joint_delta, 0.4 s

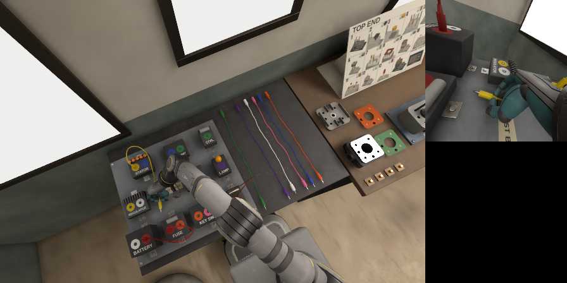R joints -25 62 -6 68 -117 -57 106, 489 319 16, -41 19 -89, 41 91 0, 1, tips 15 27 91, 16 46 92, 6 36 62. Torso joints 583. Base. Camera 282 130 901, 35 -11 -93, -45 -89 -6

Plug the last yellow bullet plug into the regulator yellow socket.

R500486499517504507502499t500507497i501493497m500500495 B500500500
